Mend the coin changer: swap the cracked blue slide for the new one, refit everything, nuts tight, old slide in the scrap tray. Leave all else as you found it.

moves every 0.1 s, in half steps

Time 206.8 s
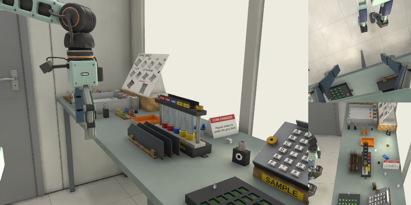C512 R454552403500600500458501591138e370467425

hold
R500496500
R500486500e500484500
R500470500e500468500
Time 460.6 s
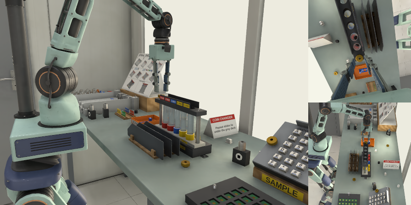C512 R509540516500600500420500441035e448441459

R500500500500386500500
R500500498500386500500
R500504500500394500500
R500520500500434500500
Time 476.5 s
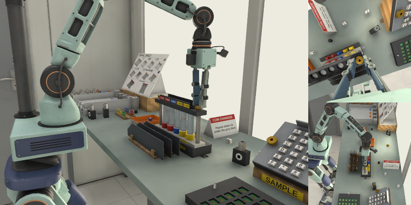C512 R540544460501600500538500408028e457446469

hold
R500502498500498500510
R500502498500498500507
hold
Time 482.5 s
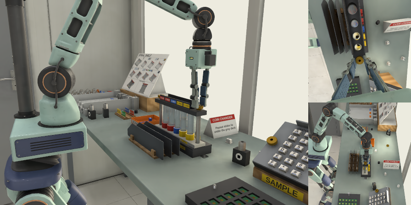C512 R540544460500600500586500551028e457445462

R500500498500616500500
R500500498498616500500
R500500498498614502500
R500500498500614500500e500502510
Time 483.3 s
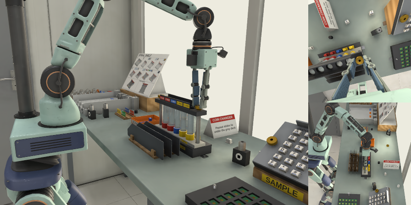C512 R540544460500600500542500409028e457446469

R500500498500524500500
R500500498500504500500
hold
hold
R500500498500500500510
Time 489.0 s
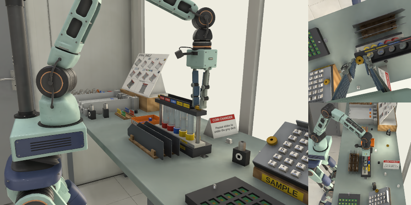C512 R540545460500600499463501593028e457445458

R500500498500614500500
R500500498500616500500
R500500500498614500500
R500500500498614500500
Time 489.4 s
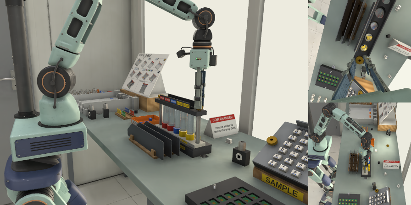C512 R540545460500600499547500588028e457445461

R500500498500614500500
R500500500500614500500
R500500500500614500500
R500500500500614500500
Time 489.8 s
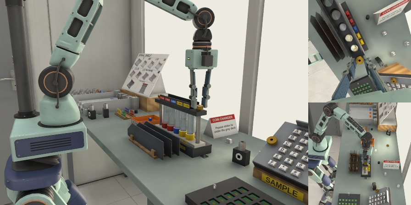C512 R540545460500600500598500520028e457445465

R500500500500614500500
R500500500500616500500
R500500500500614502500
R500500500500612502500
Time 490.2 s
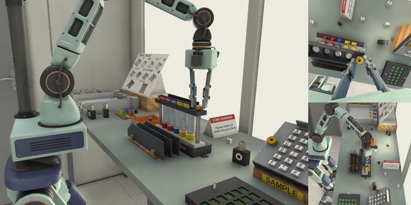C512 R540545460500600500579500438028e457446469

R500498500500606500500
R500498500500566500500
R500498500500522500500
hold
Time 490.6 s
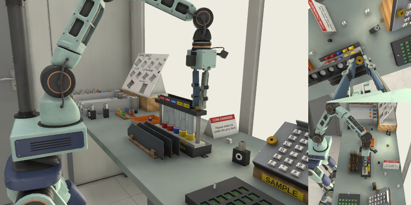C512 R540545460500600500538500408028e457446472

hold
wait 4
R500498500500500500510
R500498500500500500507
hold
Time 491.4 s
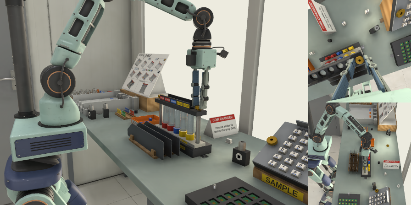C512 R540544460501600500538500408035e457446472

hold
R500490500500490500500
R500472500500472500500
R500470500500444500500
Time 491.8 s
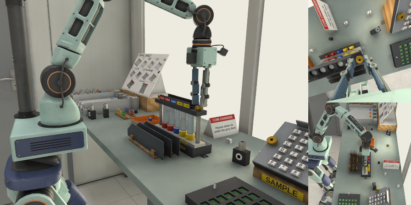C512 R540542460501600500547500412035e456446471

R498486500500414500500
R500500500500396502500
R500500500500390502500
R500500500500390500500
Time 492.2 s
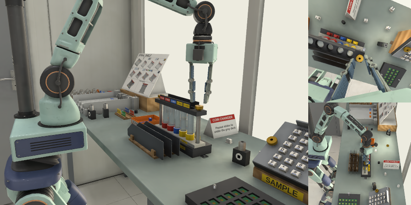C512 R540540460500600499594500466035e456445468

R500500500502388500500
R500500500500388500500
R500500500500392500500
R498500500500390500500
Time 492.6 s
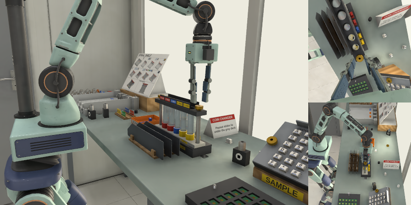C512 R540540460500600499588501548035e456445464

R500500498502392500500
R502500500502388500500
R500500500500388500500
R500500500500390500500
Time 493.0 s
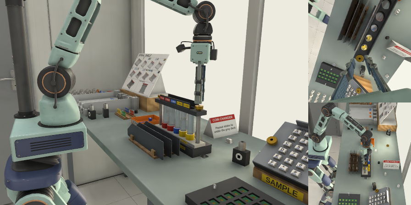C512 R540540460500600499523501597035e456444461

R500500500500390500500
R500500500500388500500
R500500502500388500500
R500500500500390500500
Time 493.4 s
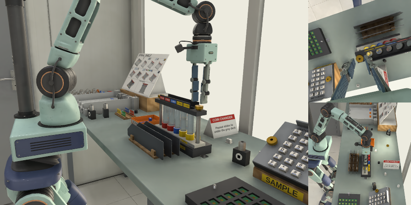C512 R540540460500600499443501582035e456444458

R500500500500390500500
R500500500500390500500
R500500500500388500500
R500500500500390500500
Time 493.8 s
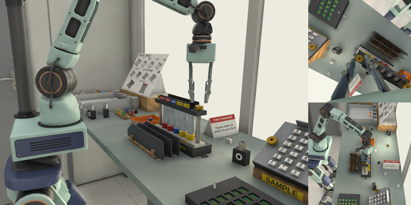C512 R540540460500600499401501512035e456444455

R500500500500390500500
R500510500502388500500
R500528500500388500500
R500530500500414500500
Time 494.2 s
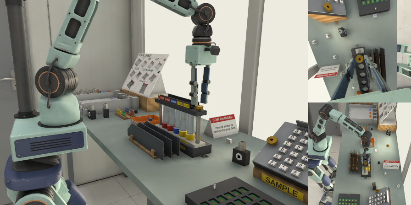C512 R540543460501600499425500433035e457445452

R500516500500458500500
R500502498500490500500
hold
hold
hold
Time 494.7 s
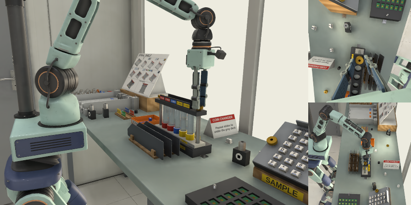C512 R540545460500600499439500421035e458445451

hold
hold
hold
R500502500500500500465
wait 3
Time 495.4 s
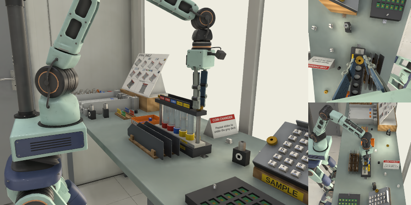C512 R540545460500600499439500421029e458445451

hold
hold
R498500500500526500500
R498500500500572500500
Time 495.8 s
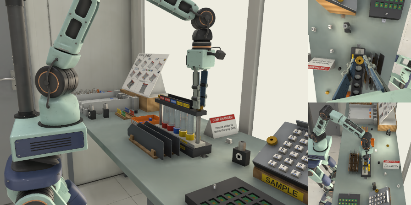C512 R540545460501600499433500426028e458445452

R498500500500604500500
R498500500500612500500
R498500500500614500500
R498500500500616500500
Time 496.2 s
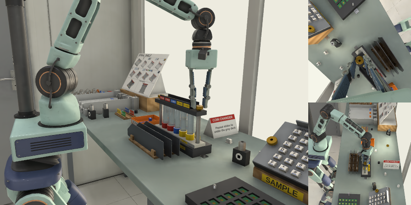C512 R540545460501600499400501498028e457445455

R498500500500616500500
R498500500500614500500
R498500500500616500500e502500508
R498500500500614500500
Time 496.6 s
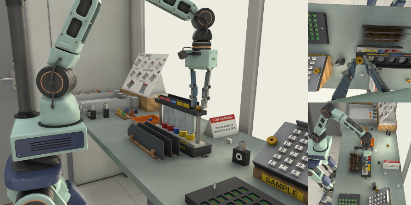C512 R540545460500600499435501576028e457445458

R498500500500614500500
R500500500500616500500
R500498500500616502500
R500498500500616500500
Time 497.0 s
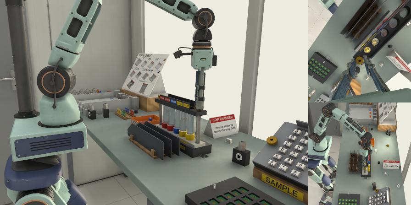C512 R540545460500600499516501599028e458445461

R498498500500616500500
R498498500500614500500
R498498500500616500500
R498498500500616500500
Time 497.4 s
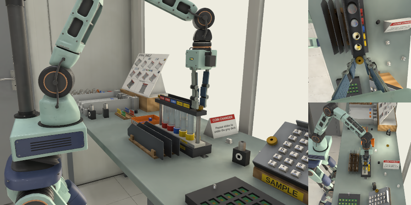C512 R540545460500600500586500551028e457445465

R498498500500614500500
R498498500500612500500
R498498500500616500500
R498498500500614500500
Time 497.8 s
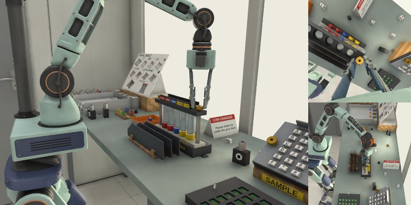C512 R540545460500600500595500467028e457446468

R498498500500616500500
R498498500500614500500
R498498500500588500500
R498498500500542500500
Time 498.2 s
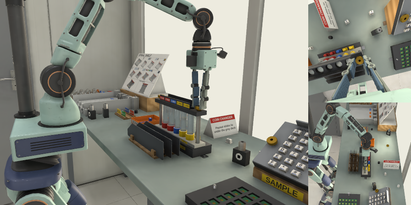C512 R540545460501600500543500410028e457446472

hold
hold
R498498500500498502510
R498498500500498502507
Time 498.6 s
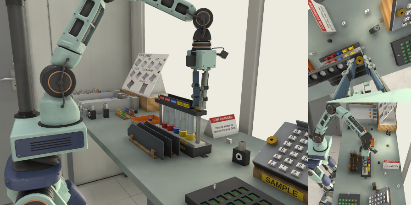C512 R540545460500600500538500407030e457447473

hold
hold
R502498500500496500500
R502482500500480500500
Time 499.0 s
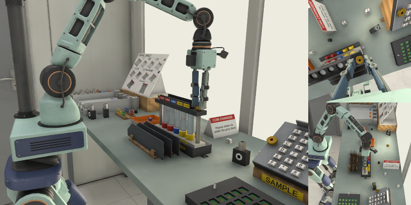C512 R540545460500600500539500408035e458447473

R500468500500460500500
R500476500500430498500
R500492498500402500500
R500500500500392500500
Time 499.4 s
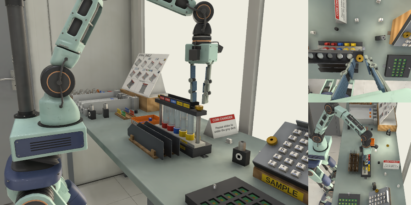C512 R540540460500600500580500439035e456445470

R500500500500392500500
R500498500500390500500
R500500500500390500500
R500500500500392500500
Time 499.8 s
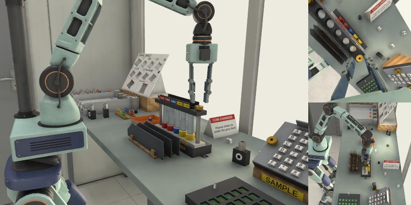C512 R540540460500600499598500519035e456445466

R500500500500392500500
R500500500500390500500
R500500500500390500500
R500500500500390502500
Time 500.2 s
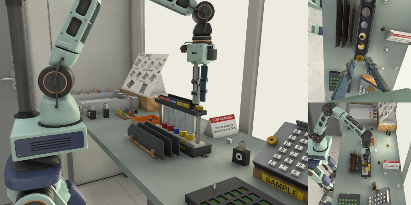C512 R540540460500600499552500585035e456444463

R500500500500390502500
R500500500502392500500
R500500500502390500500
R500500500500392500500
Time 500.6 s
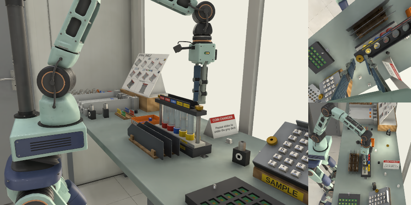C512 R540540460500600500471500596035e456444460

R500500500500390500500
R500500500500388500500
R500500500500390500500
R500500500500392500500
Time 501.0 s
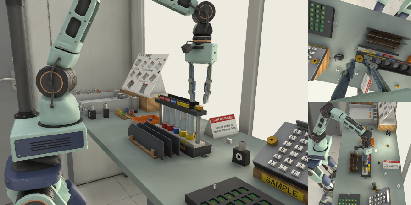C512 R540540460500600499410500543035e456444457

R500500500500388500500
R500500500502390500500
R500504500502390500500
R500520500500388500500
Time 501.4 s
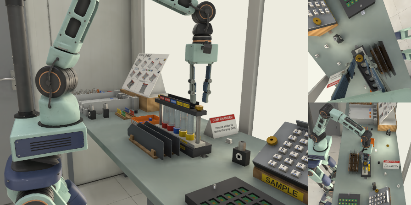C512 R540540460500600500408500460035e456444454

R500534500500396500500
R500526500500436500500
R500508500500476498500
hold
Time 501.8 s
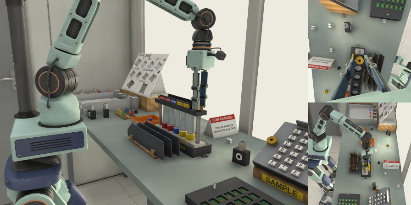C512 R540545460500600499439500420035e458445452

hold
R500500498500502500465
hold
R500500500
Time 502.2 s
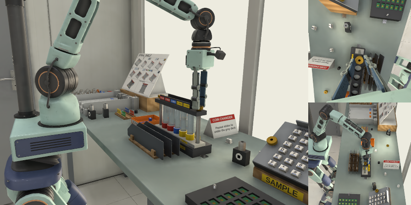C512 R540545460501600499439500421029e457445452

hold
hold
hold
R500500500500508502500
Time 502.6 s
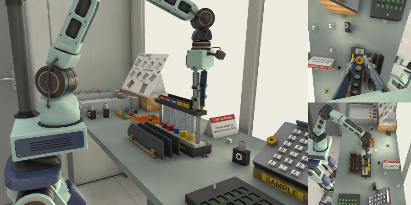C512 R540545460501600499439500421028e457445452

R500500500500548502500
R500500500500592500500
R500500500500610500500
R500500500500614500500
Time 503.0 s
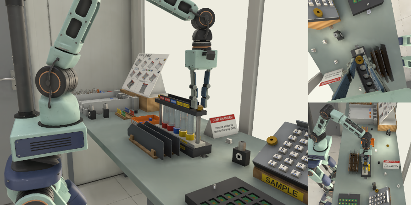C512 R540545460500600500405500467028e458445454

R500500498500614500500
R500500498500614500500
R498500498500614500500
R498500498500616500500
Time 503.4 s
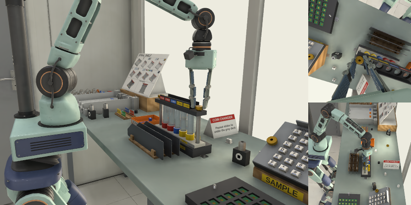C512 R540545460501600500414501551028e457445458

R498500498500616502500
R498500500500616502500
R498500500500614502500
R498500500500616502500
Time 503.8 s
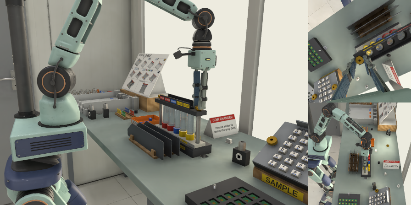C512 R540545460501600499484501599028e457445461

R498500500500614502500
R498500500500614500500
R498500500500614500500
R498500500500616500500
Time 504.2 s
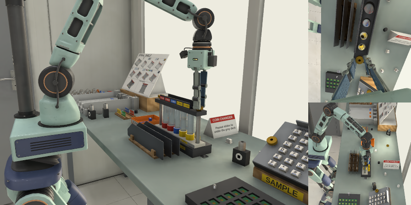C512 R540545460500600499566500576028e457445465

R498500500500614500500
R498500500500616500500
R498500500500614500500
R498500500500614500500
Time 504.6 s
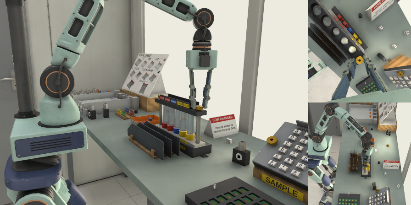C512 R540545460500600499600500499028e457446469

R498500500500614500500
R500500500500614500500
R500500500500616500500
R500500500500610500500
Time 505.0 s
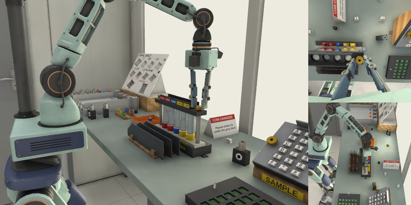C512 R540545460500600500565500424030e458447473

R500500502500572500500
hold
R500500500
hold
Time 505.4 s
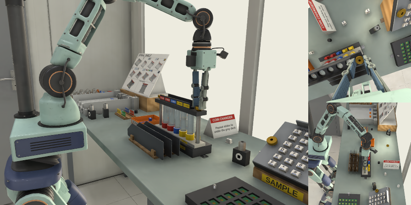C512 R540545460500600500539500408028e458447475

R500500500500502500510
R500500500500502500506
hold
hold
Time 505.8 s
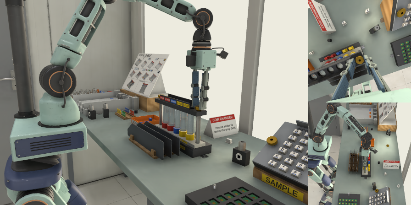C512 R540545460500600500538500408035e458447475

R500496500
R500472500
R500448500
R500462500
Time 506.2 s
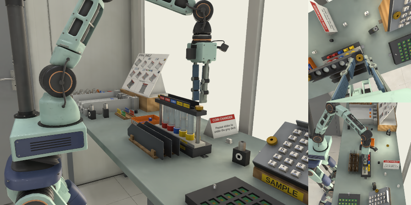C512 R540538460501600500538500408035e456446474

R500488500
hold
hold
R480494489500500500540
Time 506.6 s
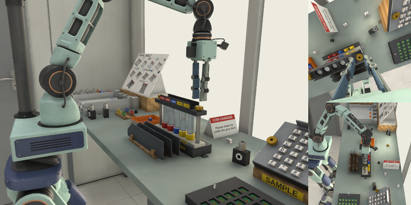C512 R539538460500600500538500408035e455446474

R463486479500500500540
R445476468500500500540
R439472464500500500540
R435472462500500500540
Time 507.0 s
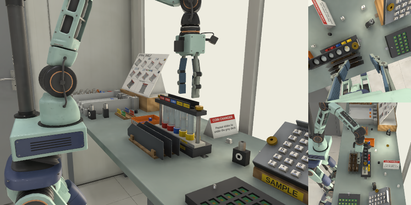C512 R527532453501600500538499408083e445441468

R435474464500500502540
R445478468500500502540
R459482475500500502534
R476490487
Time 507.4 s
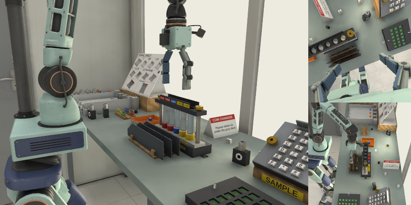C512 R516528447501600500538500408137e432437460

hold
R500500500
hold
hold
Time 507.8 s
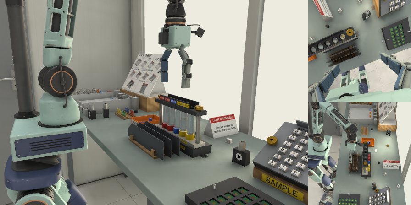C512 R516528447500600500538500408138e431437459

hold
hold
hold
hold
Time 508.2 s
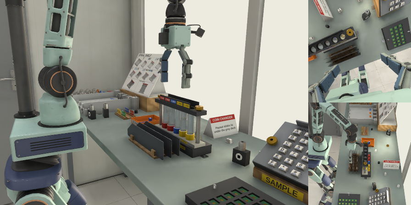C512 R516528447500600500538500408138e432437460

hold
hold
hold
hold
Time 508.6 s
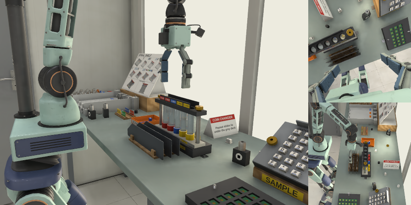C512 R516528447500600500538500408138e432437460

done
